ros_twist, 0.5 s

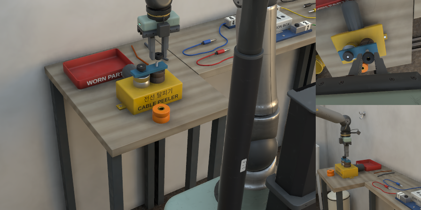R 457 19 149, 0 0 -100, -14 -99 0, 27. Camera -680 709 911, 70 -42 -58, -51 -86 1

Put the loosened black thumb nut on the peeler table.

twist: {linear: {x: -0.118, y: -0.114, z: -0.061}, angular: {x: 0.00, y: 0.00, z: -1.89}}
gripper: {position: 0.000}
